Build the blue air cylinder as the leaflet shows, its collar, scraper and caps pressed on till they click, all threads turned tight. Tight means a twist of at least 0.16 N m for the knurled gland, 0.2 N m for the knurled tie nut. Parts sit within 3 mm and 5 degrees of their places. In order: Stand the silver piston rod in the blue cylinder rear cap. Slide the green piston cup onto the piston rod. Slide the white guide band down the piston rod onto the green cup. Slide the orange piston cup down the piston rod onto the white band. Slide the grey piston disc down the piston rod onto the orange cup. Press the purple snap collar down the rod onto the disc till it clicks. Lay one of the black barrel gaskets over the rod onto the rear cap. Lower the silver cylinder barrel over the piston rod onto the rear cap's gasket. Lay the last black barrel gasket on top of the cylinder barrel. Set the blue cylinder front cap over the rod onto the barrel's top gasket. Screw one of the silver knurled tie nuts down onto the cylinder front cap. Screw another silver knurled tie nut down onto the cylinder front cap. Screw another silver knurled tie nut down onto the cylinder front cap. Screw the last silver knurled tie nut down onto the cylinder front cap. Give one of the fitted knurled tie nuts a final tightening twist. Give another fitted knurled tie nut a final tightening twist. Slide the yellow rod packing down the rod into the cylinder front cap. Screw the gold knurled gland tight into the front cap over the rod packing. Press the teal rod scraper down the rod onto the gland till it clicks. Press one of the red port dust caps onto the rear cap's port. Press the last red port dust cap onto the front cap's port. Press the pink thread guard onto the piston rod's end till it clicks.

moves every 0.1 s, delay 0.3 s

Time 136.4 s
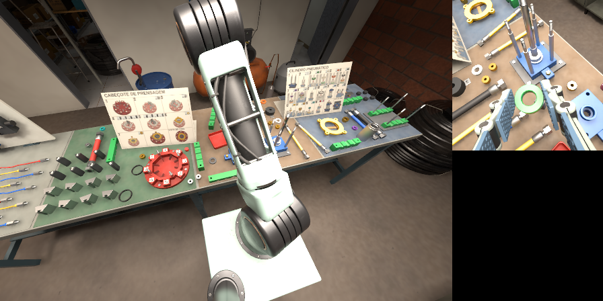C554 R524612393566574492488500401039e496522322

B500483500
B500485501
B500487501
B500489500
B500492499
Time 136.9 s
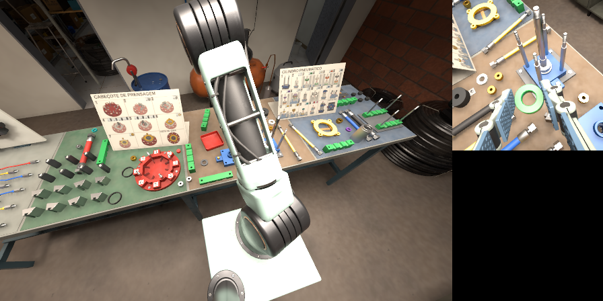C554 R524613393566574492488500401039e496522322

B500494500
hold
hold
hold
R508495495500504500500
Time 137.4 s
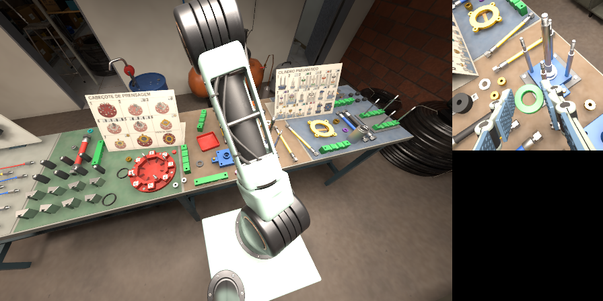C554 R524613393566574492488500401039e495522322

R517490489500509500500
R527485483500513500500
R534481479500517500500
R536481478500518500500
R535484479499516500500
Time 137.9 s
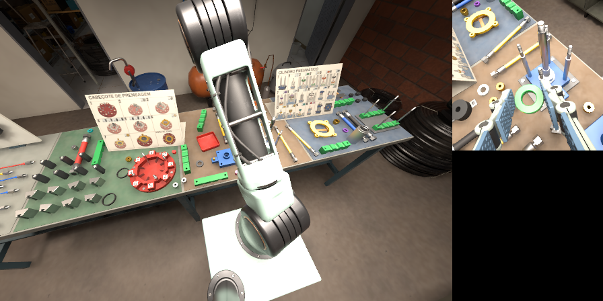C554 R529610390565574487480500402039e498520321

R528488482499512500500
R523492486499509499500
R517496490500506499500
R510499494500503500500
R505500497
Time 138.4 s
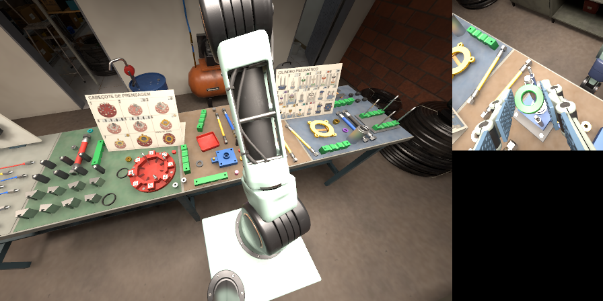C554 R546601379559575469454500411039e506516320

hold
R500500500500500499500
hold
hold
R503508499
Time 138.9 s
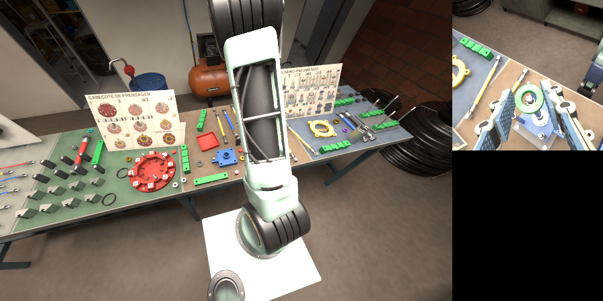C554 R550601377558574467450500413039e507516319

R506516498
R505521499
R502525500501500501500
R500532500
R500540500
